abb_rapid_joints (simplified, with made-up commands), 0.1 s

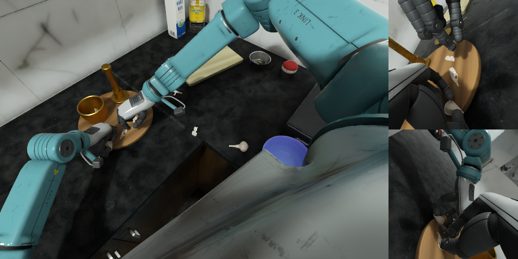R joints 98 31 -136 90 31 13 44, 497 -85 78, 19 22 -96, 19 95 25, 0, tips 15 36 124, 16 58 126, 6 44 74. L joints 38 8 -45 77 -146 57 171, 517 1 10, 2 -3 -100, -67 74 -4, 11, tips 18 -28 107, 18 -64 108, 7 -45 63. Torso joints 361. Base. Head -37 57. Camera 106 -42 583, 43 -32 -84, -60 -80 0
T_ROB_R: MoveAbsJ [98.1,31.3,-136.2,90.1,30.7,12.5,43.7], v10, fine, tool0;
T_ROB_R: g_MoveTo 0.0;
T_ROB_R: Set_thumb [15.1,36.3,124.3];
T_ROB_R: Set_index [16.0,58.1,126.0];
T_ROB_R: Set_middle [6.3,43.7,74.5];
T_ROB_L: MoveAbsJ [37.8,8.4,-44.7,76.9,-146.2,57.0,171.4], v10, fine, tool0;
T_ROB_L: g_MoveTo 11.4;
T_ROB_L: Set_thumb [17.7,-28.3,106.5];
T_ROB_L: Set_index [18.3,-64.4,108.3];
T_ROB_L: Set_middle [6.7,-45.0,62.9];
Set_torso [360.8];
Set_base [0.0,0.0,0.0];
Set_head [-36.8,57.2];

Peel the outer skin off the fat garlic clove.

T_ROB_R: MoveAbsJ [98.1,31.2,-136.2,90.0,30.7,12.6,43.8], v10, fine, tool0;
T_ROB_R: g_MoveTo 0.1;
T_ROB_R: Set_thumb [14.9,36.1,124.3];
T_ROB_R: Set_index [16.0,58.0,126.0];
T_ROB_R: Set_middle [6.3,43.7,74.8];
T_ROB_L: MoveAbsJ [37.8,8.4,-44.8,76.7,-146.2,56.9,171.3], v10, fine, tool0;
T_ROB_L: g_MoveTo 10.9;
T_ROB_L: Set_index [17.8,-64.9,108.3];
T_ROB_L: Set_middle [6.7,-45.0,62.8];
Set_base [0.1,0.0,0.0];
Set_head [-36.9,57.2];
